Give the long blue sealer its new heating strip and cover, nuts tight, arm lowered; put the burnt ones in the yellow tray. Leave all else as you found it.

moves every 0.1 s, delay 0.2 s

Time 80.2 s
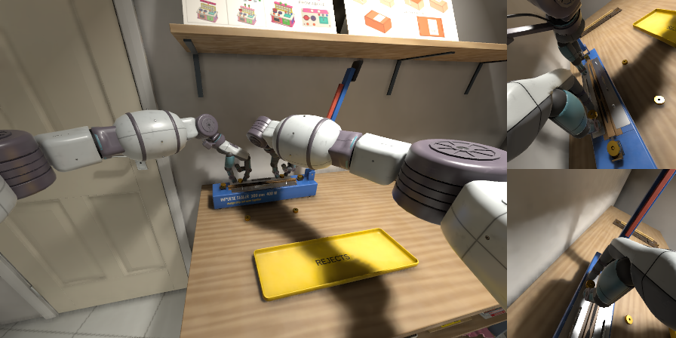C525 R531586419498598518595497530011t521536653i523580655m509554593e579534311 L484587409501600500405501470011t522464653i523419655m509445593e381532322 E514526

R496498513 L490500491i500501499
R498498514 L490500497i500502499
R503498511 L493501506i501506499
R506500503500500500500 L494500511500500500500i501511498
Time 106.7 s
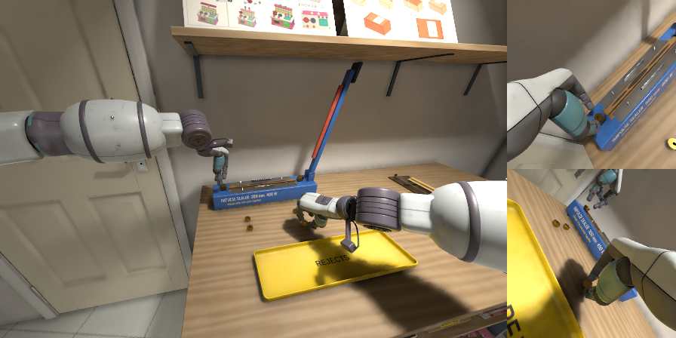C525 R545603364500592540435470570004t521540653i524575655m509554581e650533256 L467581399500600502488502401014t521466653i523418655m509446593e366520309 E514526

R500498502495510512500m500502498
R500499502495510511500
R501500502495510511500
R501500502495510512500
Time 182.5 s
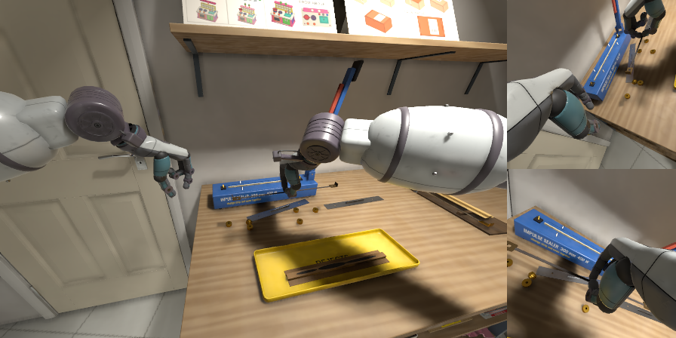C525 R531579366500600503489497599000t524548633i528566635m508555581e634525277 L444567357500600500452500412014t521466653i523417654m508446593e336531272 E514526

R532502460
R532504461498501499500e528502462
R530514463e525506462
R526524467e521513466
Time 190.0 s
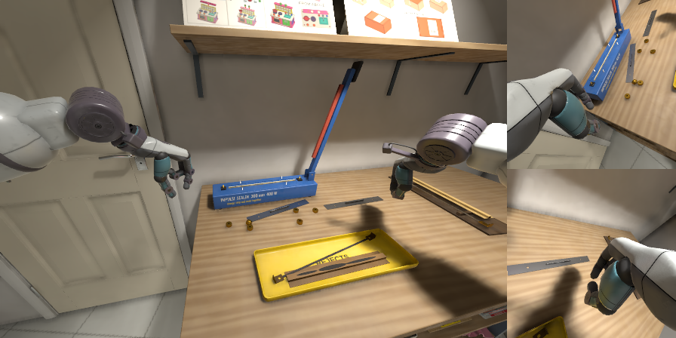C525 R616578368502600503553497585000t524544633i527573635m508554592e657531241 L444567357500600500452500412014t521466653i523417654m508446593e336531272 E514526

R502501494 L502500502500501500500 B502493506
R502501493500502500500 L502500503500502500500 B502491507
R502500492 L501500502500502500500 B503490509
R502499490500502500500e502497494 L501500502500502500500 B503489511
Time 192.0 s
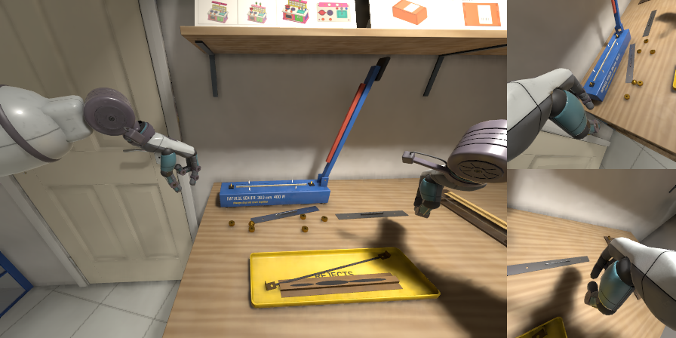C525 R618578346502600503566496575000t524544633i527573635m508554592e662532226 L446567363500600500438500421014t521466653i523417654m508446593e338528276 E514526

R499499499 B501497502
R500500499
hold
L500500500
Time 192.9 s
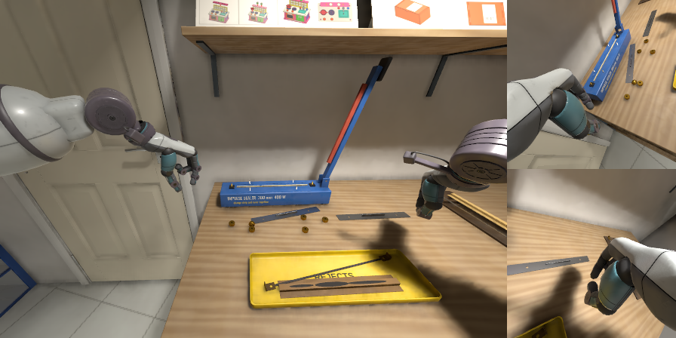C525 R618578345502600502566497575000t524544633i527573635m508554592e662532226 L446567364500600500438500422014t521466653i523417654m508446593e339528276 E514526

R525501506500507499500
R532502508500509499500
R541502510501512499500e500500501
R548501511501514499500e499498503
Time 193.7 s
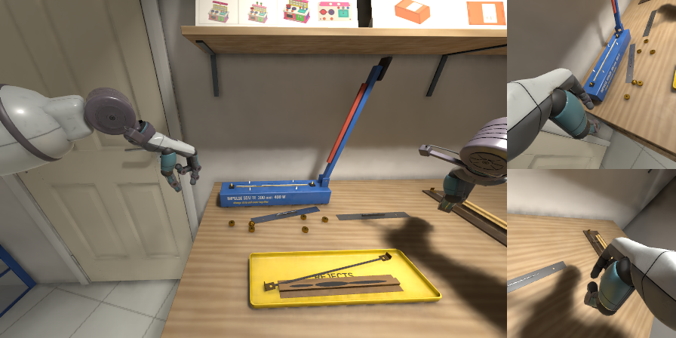C525 R646578352504600502584496553001t524543633i527574635m508554592e662532229 L446566364500600500438500422014t521466653i523417654m508446593e339528277 E514526

R552501513501515498500e495499516
R552502513500515497500
R552500513501515497500
R551503513501516497500
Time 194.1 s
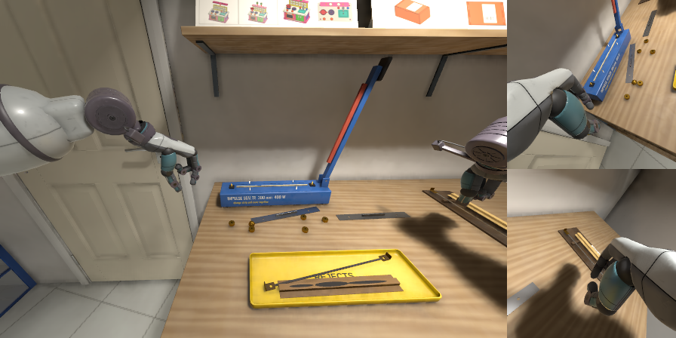C525 R668579358506600501594494533001t524543633i527574635m508554592e660532235 L446567364500600500438500422014t521466653i523417654m508446593e339528276 E514526

R550508513501517498500e490502525
R547515513501517498500e488503528
R539524510501516497500e488507528 Le500499500
R528530508500514497500
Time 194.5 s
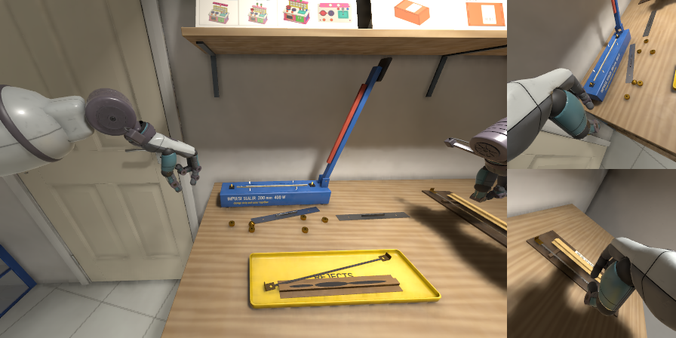C525 R689581363507600500599493509001t524543633i527574635m508554592e655532246 L446566363500600500438500422014t521466653i523417654m508446593e339528277 E514526

R519532505500511497500
R512529503501509498500
R507520503501506498500
R504512501500504499500
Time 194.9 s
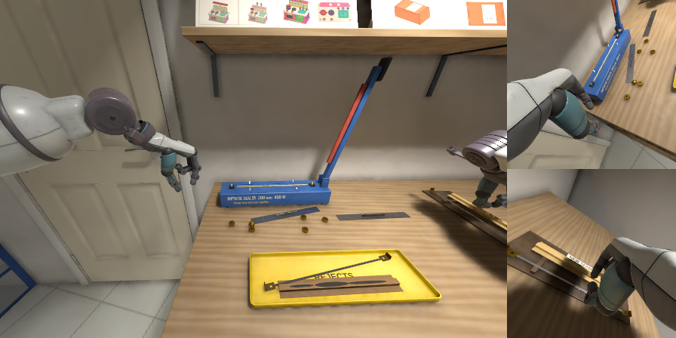C525 R701594366509600498599491490001t524543633i527574635m508554592e651538255 L446567364500600500438500422014t521466653i523417654m508446593e339528277 E514526

R501505501
hold
R500500500
hold
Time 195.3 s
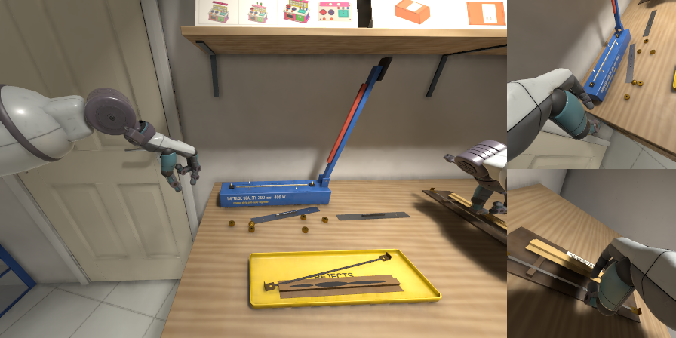C525 R702598366510600498598490485001t524543633i527574635m508554592e650540257 L446567364500600500438500422014t521466653i523417654m508446593e339528276 E514526

R500501500
R499505505
R498511509501499499500
R497516509
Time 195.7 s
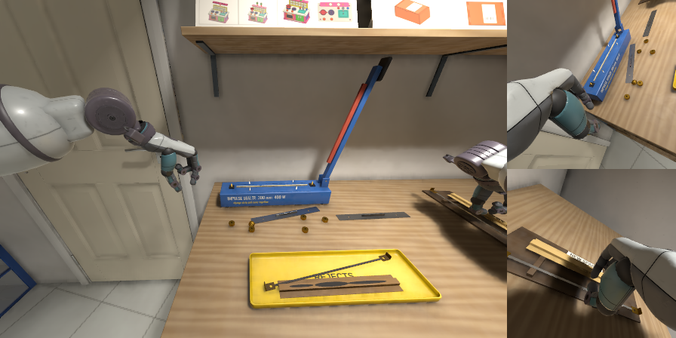C525 R702599367510599498598490485001t524543633i527574635m508554592e649540258 L446566364500600500438500422014t521466653i523417654m508446593e339528277 E514526

R498517506e496503506
R499512503e498502503
R500506500
R500503499
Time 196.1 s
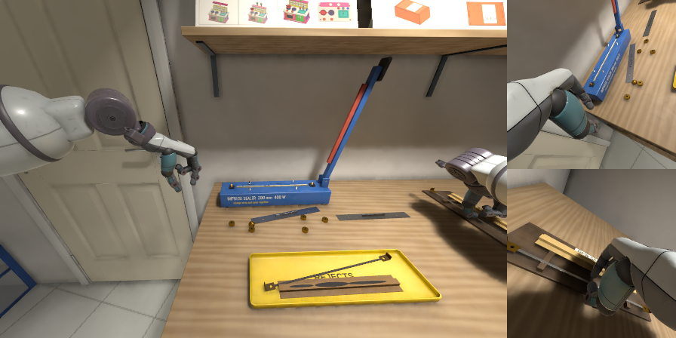C525 R701605370511599499598489486001t524543633i527574635m508554592e648542260 L446567364500600500438500422014t521466653i523417654m508446593e339528276 E514526

hold
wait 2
Rt500504500i500497500
Rt500505500i500495500
Rt500505500
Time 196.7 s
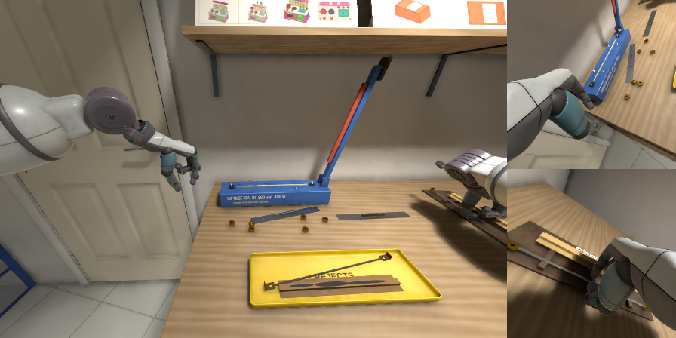C525 R701605370511599499598489486001t524543633i527574635m508554592e648543260 L446566364500600500438500422014t521466653i523417654m508446593e339528276 E514526

Rt500504500i501495500
Rt500503500i501495500
Rt499500500i500499500
Rt500501498i500499498
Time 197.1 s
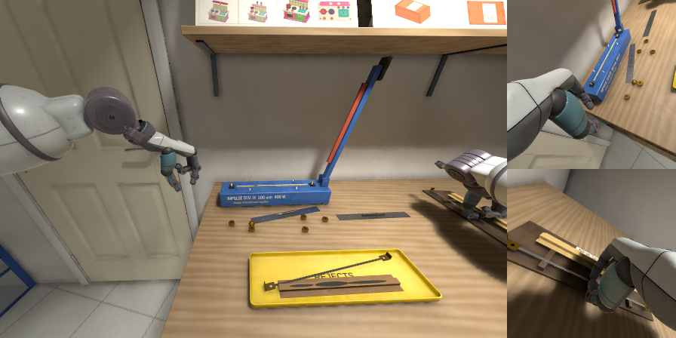C525 R701605370511599499598489486000t524548634i527569636m508554592e648543260 L446566364500600500438500422014t521466653i523417654m508446593e339528276 E514526

R500500500499500501500t500503498i500497498m500500496
Rt501503498
Rm500500496
R500499500m500500496
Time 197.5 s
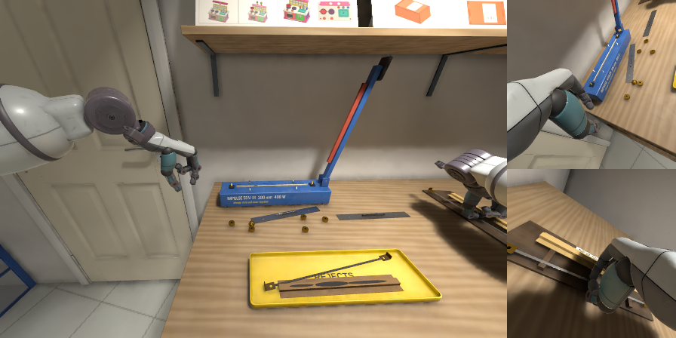C525 R701605370510599498598490486000t524548633i527568635m508554590e648542261 L446566364500600500438500422014t521466653i523417654m508446593e339528276 E514526

R500498500m500500496
R500497500m500500496
R500497500m500500496
R500496500
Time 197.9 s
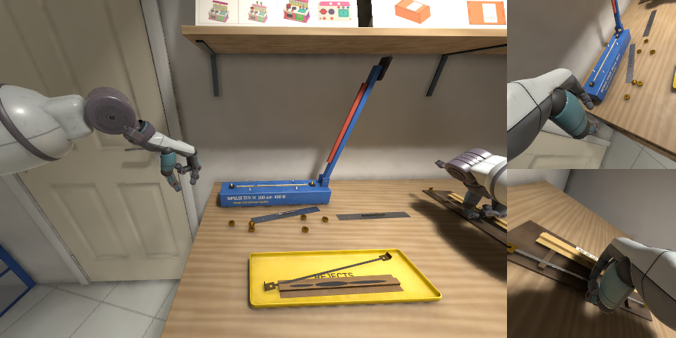C525 R701605370510599498598490486000t524548633i527568636m509554585e648542261 L446566364500600500438500422014t521466653i523417654m508446593e339528276 E514526

R500495500m500501498
R500494500
R500494500
R500494500
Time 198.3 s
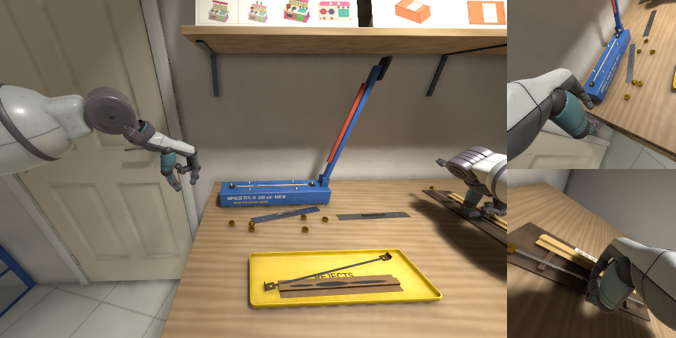C525 R701603370510599498598490486000t524548633i527568636m509555581e648542260 L446566364500600500438500422014t521466653i523417654m508446593e339528276 E514526

R500495500
R500496500
hold
hold
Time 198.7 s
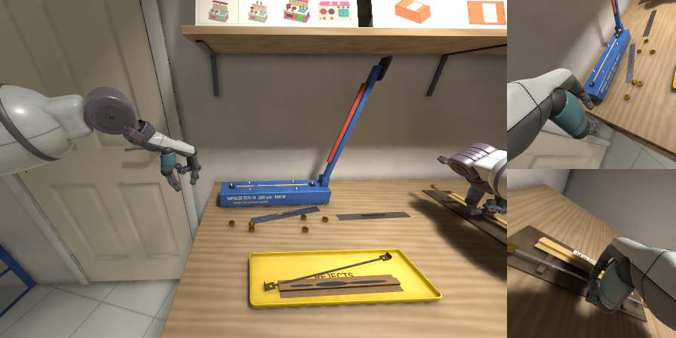C525 R701601370510599498598490486000t524548633i527568636m509555581e648541260 L446566364500600500438500422014t521466653i523417654m508446593e339528276 E514526

hold
R497494500500497500500
R495488500500494500500
R492480499500491500500
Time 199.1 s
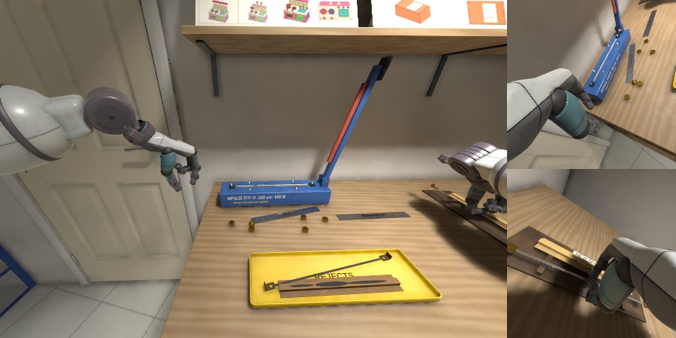C525 R701600370510599498599490488000t524548633i527568636m509555581e648540259 L446566364500600500438500422014t521466653i523417654m508446593e339528276 E514526

R489474500500488500500e509486484
R486467500500485500500e510482479
R483465499500482501500
R477470498500481501500
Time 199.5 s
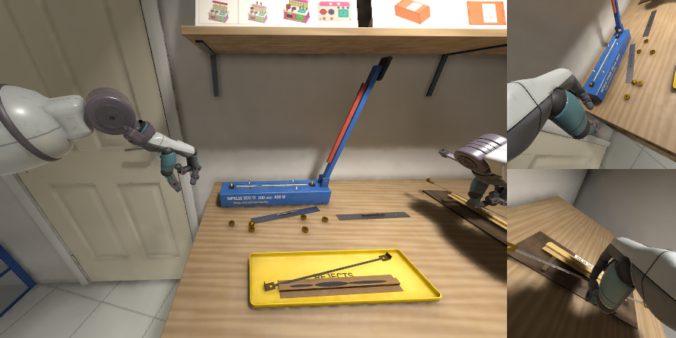C525 R696590370511599500599489505000t524548633i527568636m509555581e652536253 L446567364500600500438500422014t521466653i523417654m508446593e339528276 E514526

R471479498499480501500
R464487500499480501500
R459495500500481501500e508497481
R457500499500481501500
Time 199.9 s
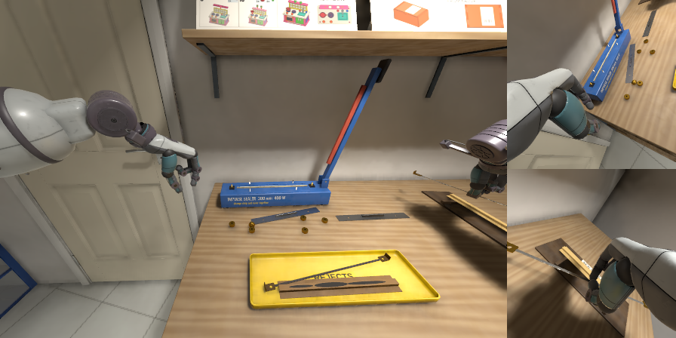C525 R685580369510599502594490533000t524548633i527568636m509555581e657534243 L446568364500600500438500422014t521466653i523417654m508446593e339529277 E514526

R456501498499480501500
R455501498499480502500
R455501499500481502500e504500488 Le500501500
R456501499500481501500e504500489
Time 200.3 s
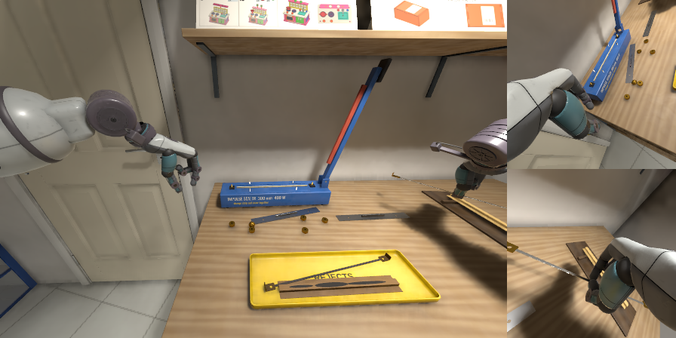C525 R666580369509599504581490558000t524548633i527568636m509555581e659534236 L446567364500600500438500422014t521466653i523417654m508446593e339529277 E514526

R455500499499480501500e503501491
R455501499499480502500e502500494
R455499500500481502500
R456502498500481501500
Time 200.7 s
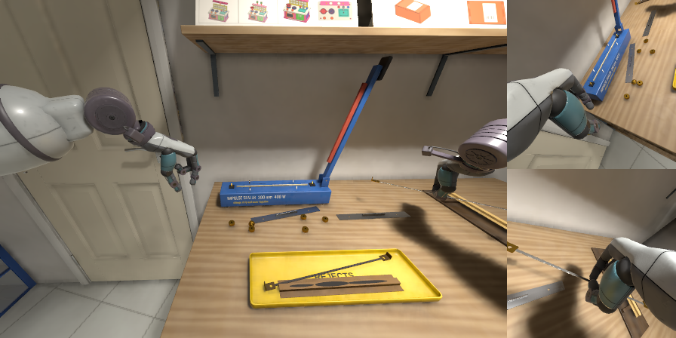C525 R647579368508600506561491579000t524548633i527568636m509555581e661533232 L446566364500600500438500422014t521466653i523417654m508446593e339528276 E514526

R456501499499480501500
R456501499499480502500e500498500
R454501500499481502500
R451500500500482501500
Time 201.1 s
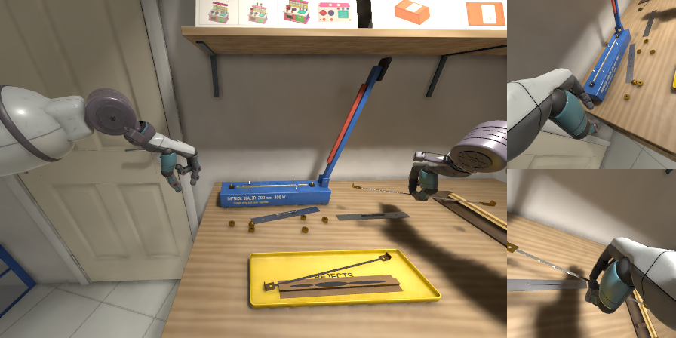C525 R628579367505600507536491593000t524548633i527568636m509555581e661533232 L446567364500600500438500422014t521466653i523417654m508446593e339528276 E514526

R447500501500483501500
R445501502500486501500e494499517
R444501504499490501500e491494523
R444500505499494501500e489495527
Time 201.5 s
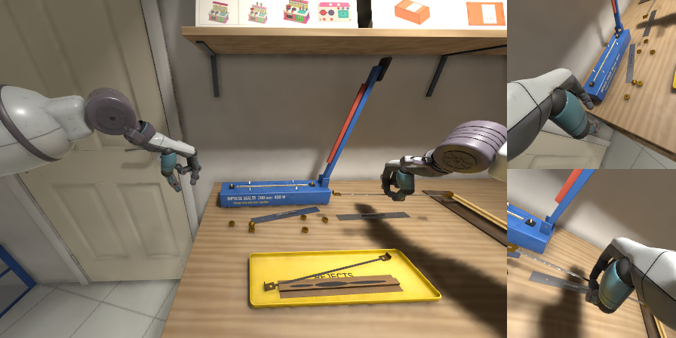C525 R606579367503600508513492599000t524548633i527568636m509555581e659533237 L446566364500600500438500422014t521466653i523417654m508446593e339528277 E514526

R444500505e487496530
R445501505500499501500e484497533
R445500506e482495534
R444500507e480493535
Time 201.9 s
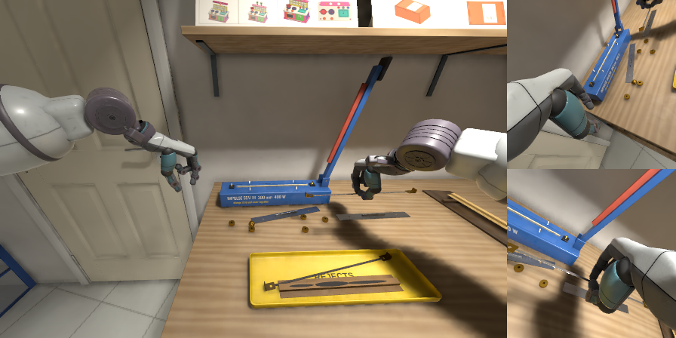C525 R582579369502600507507492599000t524548633i527568636m509555581e654530249 L446566364500600500438500422014t521466653i523417654m508446593e339528276 E514526

R444501506e477494537
R444500506e475495537
R445500506e473496537
R445500506e470495537
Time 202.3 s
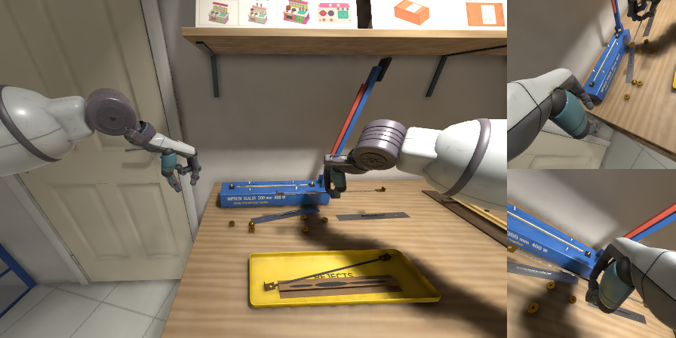C525 R559580372502600507507492599000t524548633i527568636m509555581e644528265 L446567364500600500438500422014t521466653i523417654m508446593e339528277 E514526

R445501507e467494537
R445498510e464495537
R448501514e461498537
R457500527e461498534
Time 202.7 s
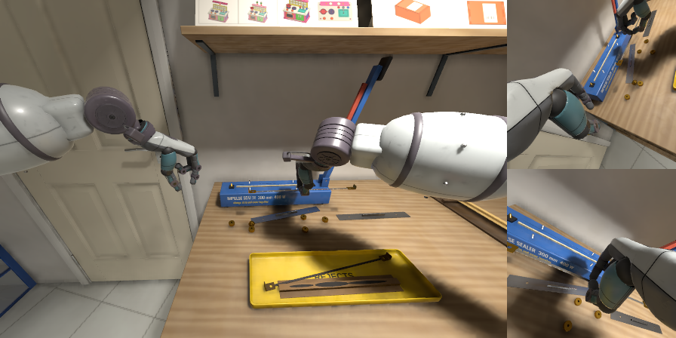C525 R535579375502600507507493599000t524548633i527568636m509555581e630526281 L446566364500600500438500422014t521466653i523417654m508446593e339528277 E514526

R469501540e463500530
R481501546e467502525
R490502545
R496508535
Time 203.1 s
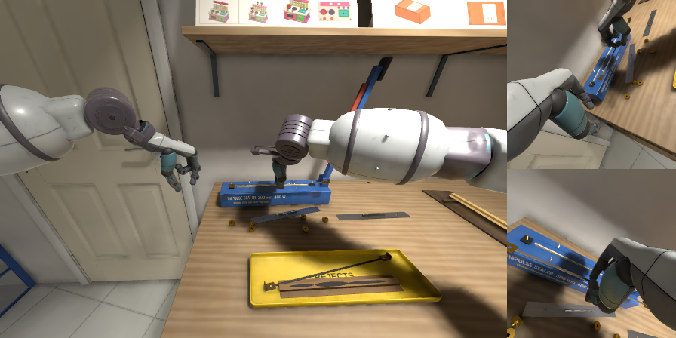C525 R521580389502600507507493600000t524548633i527568636m509555581e614526294 L446566364500600500438500422014t521466653i523417654m508446593e339528276 E514526

R498514525
R500514515
R500511507
R501505502
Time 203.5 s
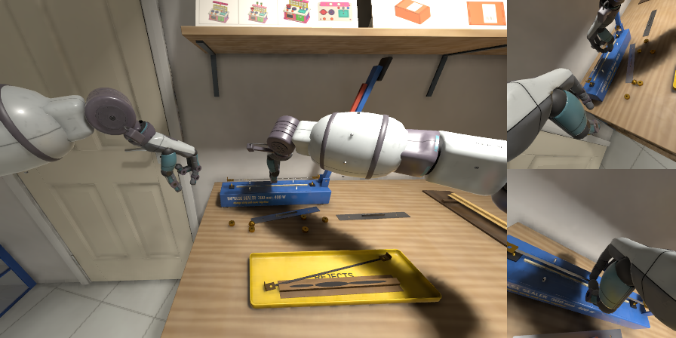C525 R519584401502600507507493600000t524548633i527568636m509555581e607530299 L446567364500600500438500422014t521466653i523417654m508446593e339528276 E514526

hold
R501500500
hold
hold
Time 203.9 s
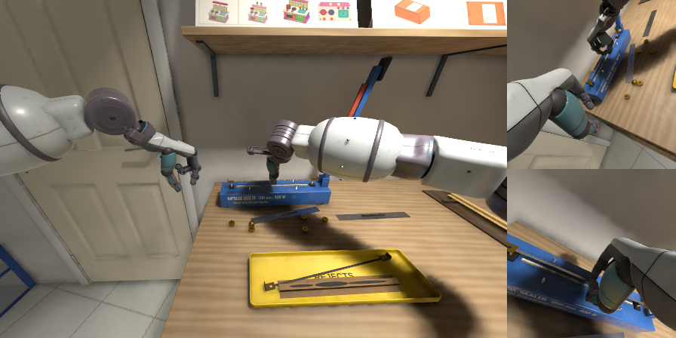C525 R519586402502600507507492599000t524548633i527568636m509555581e607531299 L446566364500600500438500422014t521466653i523417654m508446593e339528277 E514526

R500502501501500500500
R499504502
R499505502
R499505501
R500505500e500500500
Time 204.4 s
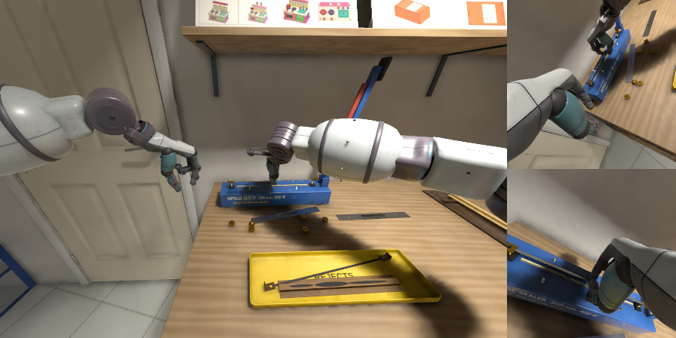C525 R519587402502600508507492599000t524548633i527568636m509555581e607532299 L446566364500600500438500422014t521466653i523417654m508446593e339528277 E514526

R500505500e500500500
R500505500e500501500
R500506500
R500505500
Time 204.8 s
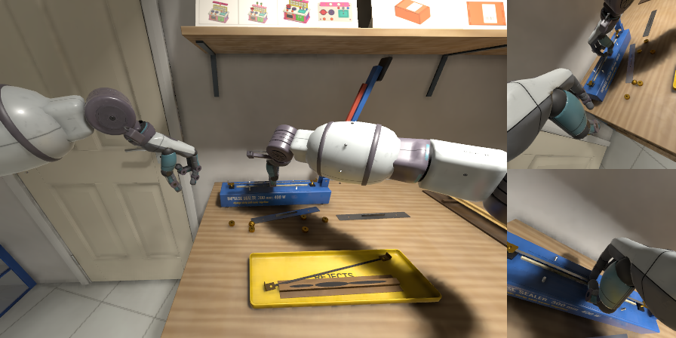C525 R519589403502600508507492599000t524548633i527568636m509555581e607532299 L446567364500600500438500422014t521466653i523417654m508446593e339528276 E514526

R500505500
R500504500
R500503500
hold
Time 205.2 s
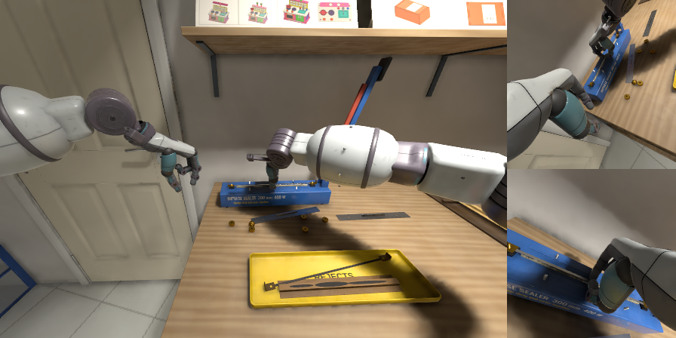C525 R519591403501600508507492599000t524548633i527568636m509555581e607534299 L446567364500600500438500422014t521466653i523417654m508446593e339528276 E514526

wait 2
Rt501502500i500498499
Rt500499500i500499500
Ri500501500
hold
Rt500498500i500504500m500500502
Rt500496500i499505500m500499506
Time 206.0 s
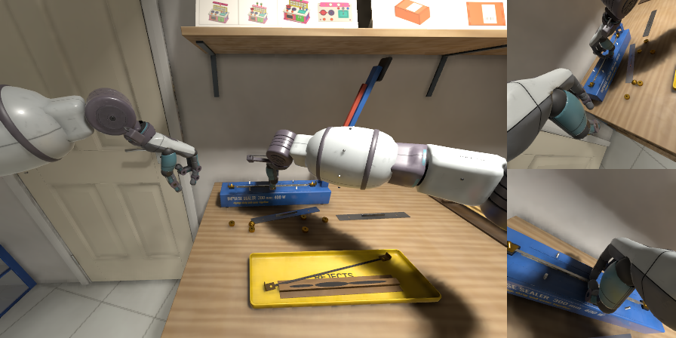C525 R519592403502600508507492599000t524547633i527568636m509555581e607534299 L446567364500600500438500422014t521466653i523417654m508446593e339528277 E514526

Rt500497500m500499508
Rm500500507
R500497500m500500503
R500489500m500500503
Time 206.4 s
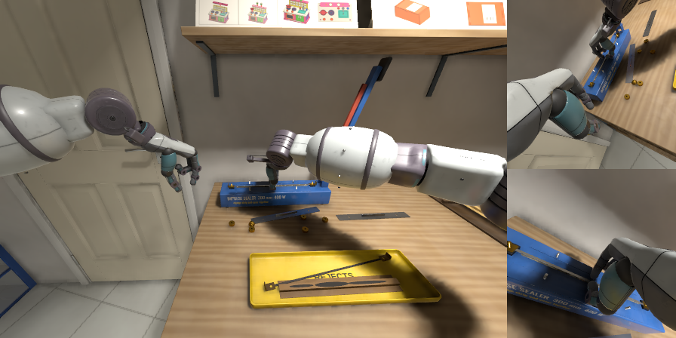C525 R519592403502600508507492599000t524544633i527573636m509554588e607534299 L446567364500600500438500422014t521466653i523417654m508446593e339528277 E514526

R502480498500502500500
R505472494500504500500m500500502e502483497
R511474483500507500500e511483491
R520483469499510501500e522487484
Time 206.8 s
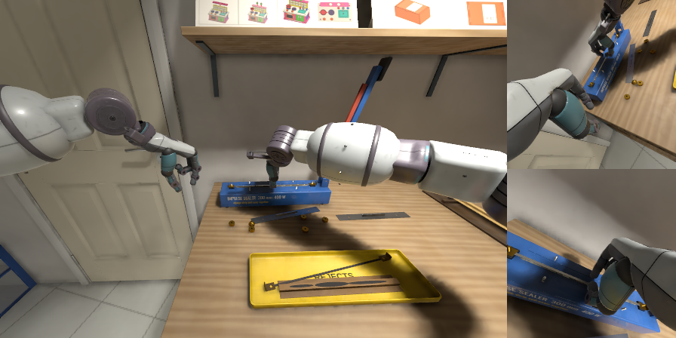C525 R519586402502600508509492599000t524544633i527573636m509554592e608530298 L446567364500600500438500422014t521466653i523417654m508446593e339528276 E514526

R528493459499511501500m500500501e529491479
R534498458499512500500e532494476
R538500462499512500500e530496476
R543501469498512500500e529497475
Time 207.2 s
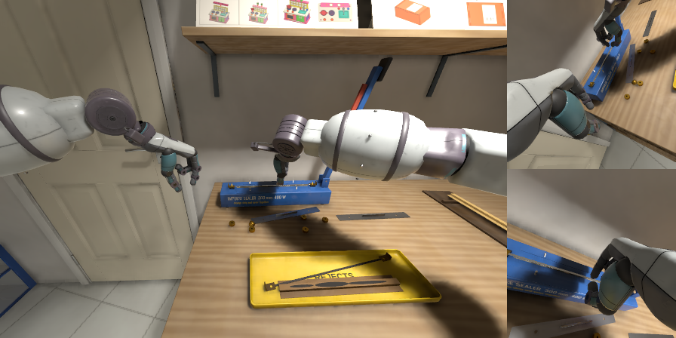C525 R528580389502600508523491597000t524544633i527573636m509554593e619526290 L446567364500600500438500422014t521466653i523417654m508446593e339528276 E514526

R548501478498512500500e529500474
R552500487499512500500e526500475
R555502493499512500500e524503476
R555499497499512500500e521501477
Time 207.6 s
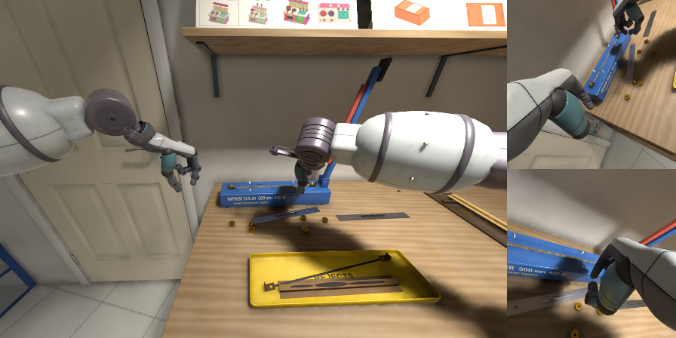C525 R547580377502600507540492591000t524544633i527573636m509554593e632526279 L446567364500600500438500422014t521466653i523417654m508446593e339529277 E514526

R555500498499511500500e520501477
R554500498499511500500e518501478
R554502497499511500500e517505479
R554499498500512500500e516503479
